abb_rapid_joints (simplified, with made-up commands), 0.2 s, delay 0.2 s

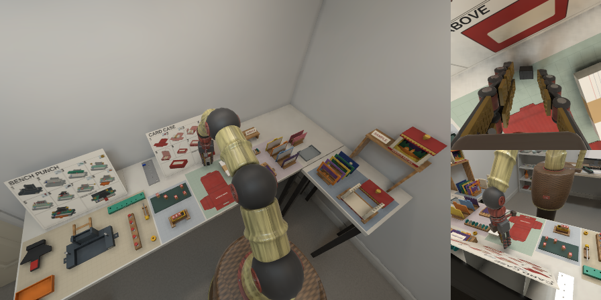R joints 10 50 25 65 0 39 15, 722 -125 40, 0 0 -100, -42 -91 0, 32. Torso joints 319. Camera 48 150 1007, 55 -33 -76, -52 -86 0
MoveAbsJ [10.4,49.8,25.3,65.0,0.2,39.3,14.5], v10, fine, tool0;
g_MoveTo 32.4;
Set_torso [319.4];

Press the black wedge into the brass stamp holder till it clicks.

MoveAbsJ [10.3,50.4,25.4,64.7,0.2,39.0,14.5], v20, fine, tool0;
g_MoveTo 15.4;
